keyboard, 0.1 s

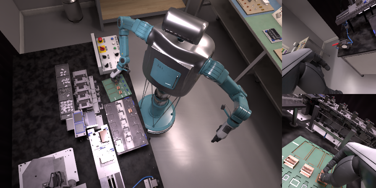R -131 1411 813, 10 97 -22, -93 1 -37, 0, tips 15 36 124, 17 55 126, 7 44 67. L 510 1079 271, 0 100 0, 58 0 82, 39, tips 15 -10 124, 15 -84 125, 6 -44 74. Base. Camera 1634, 5 89 44, 100 -6 0

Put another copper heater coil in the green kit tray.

R> f3 s1
